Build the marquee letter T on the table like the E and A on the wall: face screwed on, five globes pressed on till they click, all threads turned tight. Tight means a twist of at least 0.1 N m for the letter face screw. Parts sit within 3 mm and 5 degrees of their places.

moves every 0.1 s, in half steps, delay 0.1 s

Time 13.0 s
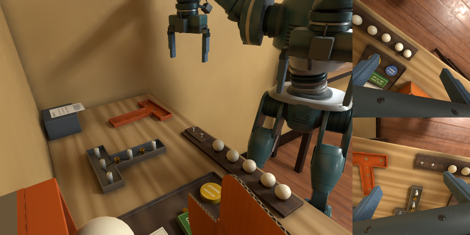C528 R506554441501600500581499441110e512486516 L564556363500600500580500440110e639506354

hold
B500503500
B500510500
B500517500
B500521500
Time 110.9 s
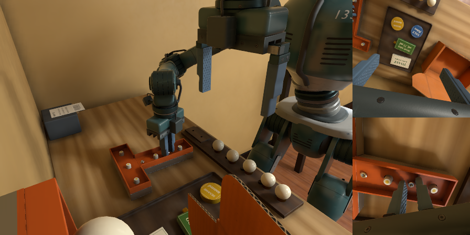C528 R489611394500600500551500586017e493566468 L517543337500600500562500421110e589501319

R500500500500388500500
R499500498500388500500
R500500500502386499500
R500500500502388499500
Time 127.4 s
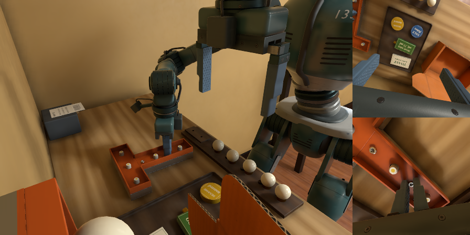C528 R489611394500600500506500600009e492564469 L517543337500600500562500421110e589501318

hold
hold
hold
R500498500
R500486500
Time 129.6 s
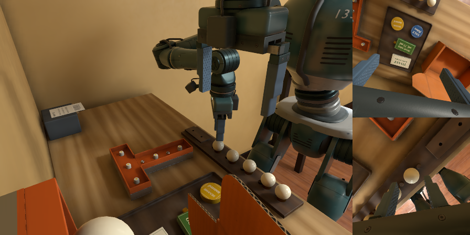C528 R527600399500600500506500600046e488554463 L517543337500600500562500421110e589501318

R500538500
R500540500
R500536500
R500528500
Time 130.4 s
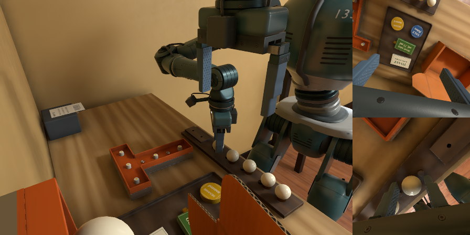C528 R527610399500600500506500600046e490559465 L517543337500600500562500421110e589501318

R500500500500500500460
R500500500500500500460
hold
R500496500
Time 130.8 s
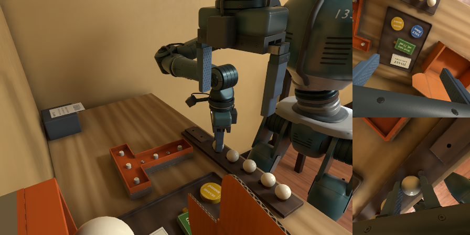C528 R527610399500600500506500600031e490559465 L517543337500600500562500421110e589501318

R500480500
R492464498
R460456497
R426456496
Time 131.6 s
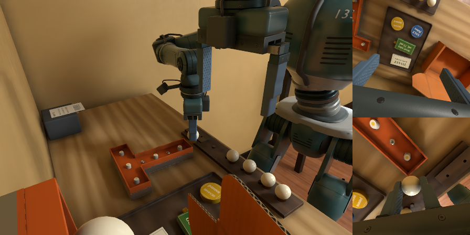C528 R504599398501600500506500600031e488551471 L517543337500600500562500421110e589501318

R385486491
R386488493
R386486493
R389488491500500500500
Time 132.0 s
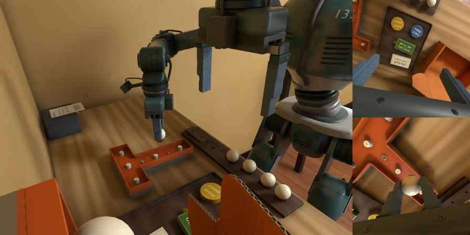C528 R480597396501600500506500600031e487547472 L517543337500600500562500421110e589501318

R394490490
R401492490
R425498494
R452504495
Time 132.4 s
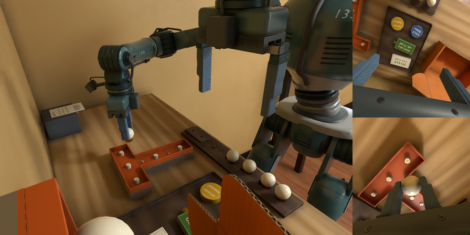C528 R458595395501600500506500600031e486545465 L517543337500600500562500421110e589501318

R477506498
hold
hold
hold
hold
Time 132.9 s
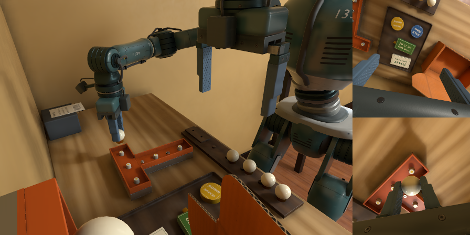C528 R454595395500600500506500600031e486544462 L517543337500600500562500421110e589501318

hold
R500514500
R498530501
R498542501
R497544499
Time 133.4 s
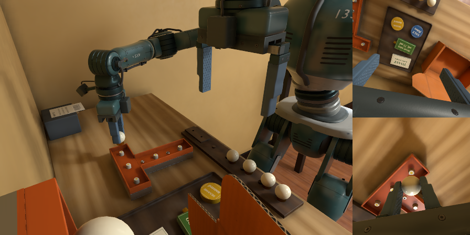C528 R454597395500600500506500600031e486545462 L518543337500600500562500421110e589501318

R499538498
R500530500
R500528500
R500530500497500499500
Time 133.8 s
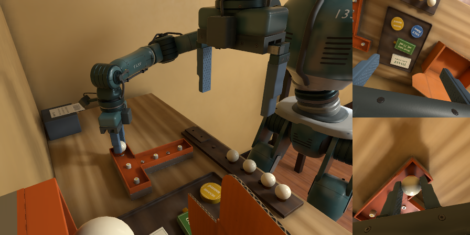C528 R454606395500600501506499600031e487548462 L517543337500600500562500421110e589501318

R500534500
R500542500
R500544500
R502540499
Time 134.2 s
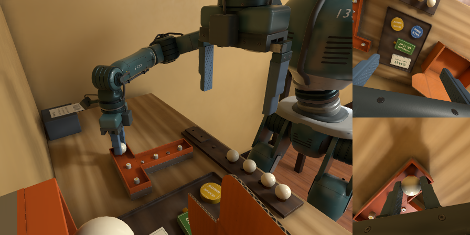C528 R453607395500600499506501600031e487549462 L518543337500600500562500421110e589501318

R500526500
R502510499
R502502499
R502496499
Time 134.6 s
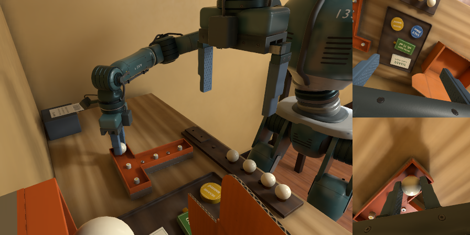C528 R453607395500600499506501600031e487549462 L518544337500600500562500421110e589501318

R502494499
hold
hold
hold
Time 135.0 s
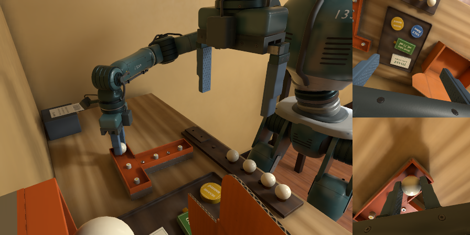C528 R454607395500600499506501600031e487549462 L517543337500600500562500421110e589501318

R500498500
R500500500499500498515
R500502500
hold
hold
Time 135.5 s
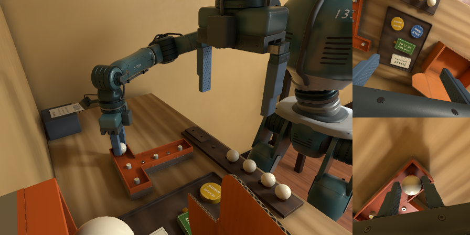C528 R454607395500600499506501600042e487549462 L517543337500600500562500421110e589501318

R500498500
R501482502
R506462501
R532450498
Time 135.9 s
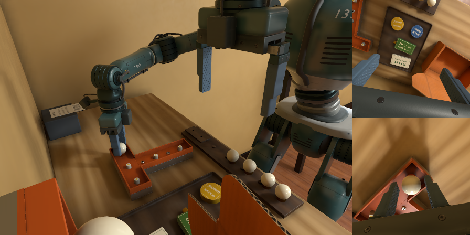C528 R454606395500600499506501600046e487548463 L517543337500600500562500421110e589501318

R564450492501500502500
R592468491e498490518
R605486489e500498514
R612498489e502508506
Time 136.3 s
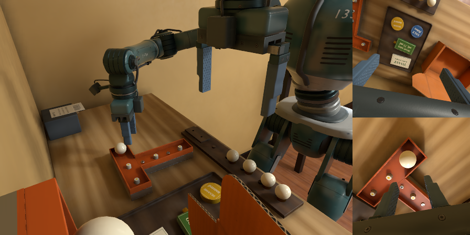C528 R465596393499600499506501600046e486546466 L518543337500600500562500421110e589501318

R614502488e502510499
R614504488
R614504488502500499500
R613504487
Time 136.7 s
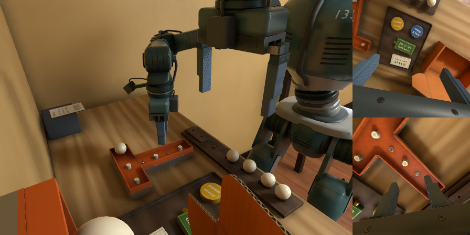C528 R489596391500600499506501600046e487547466 L517543337500600500562500421110e589501318

R613502487
R613502487
R614504488
R607506488500500500500
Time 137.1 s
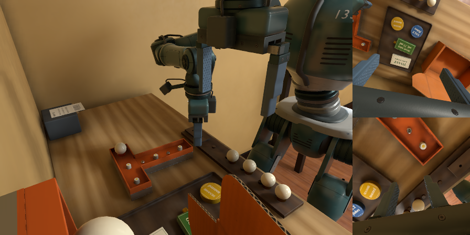C528 R513596388500600500506500600046e488550459 L517543337500600500562500421110e589501319

R598508489
R570514490
R540518496
R516514499
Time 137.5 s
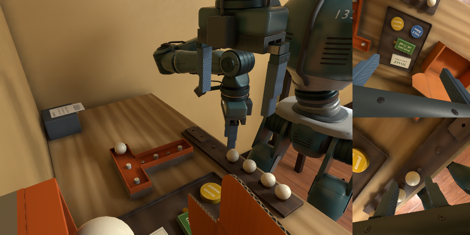C528 R533598386500600500506501600046e491554447 L518543337500600500562500421110e589501319

hold
hold
hold
R497512499
R497526499
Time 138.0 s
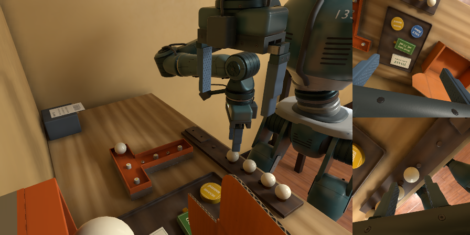C528 R535600386500600500506500600046e491556447 L517543337500600500562500421110e589501318

R498538501
R500540500
R500536500
R500528500
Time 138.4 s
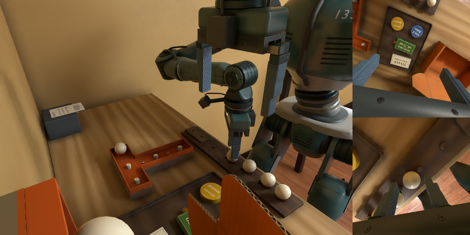C528 R535606386500600500506500600046e492559448 L517543337500600500562500421110e589501318

R500516500
hold
hold
hold
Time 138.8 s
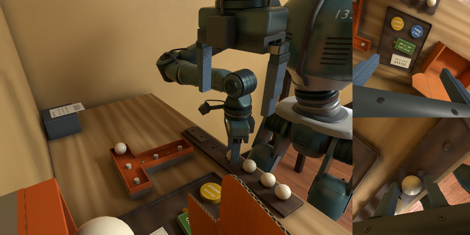C528 R535610386500600500506500600046e493560449 L517543337500600500562500421110e589501318

R500500500500500500460
R500500500500500500460
R500500500500500500460
R500500500502500499463
hold
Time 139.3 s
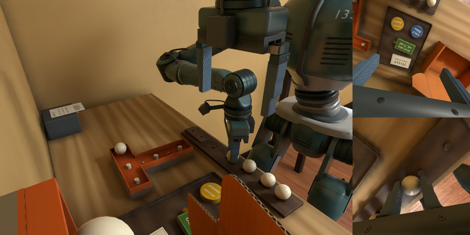C528 R535610386500600500506500600031e493560449 L517543337500600500562500421110e589501318

hold
R500492500
R500476500
R484462498
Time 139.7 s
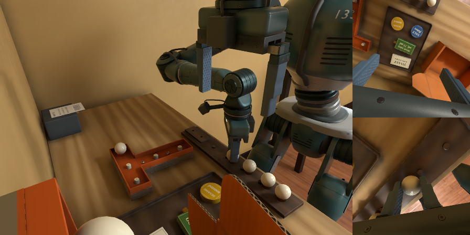C528 R535609386501600500506500600031e492560448 L517543337500600500562500421110e589501318

R457456497
R428460496
R409472495
R400482493
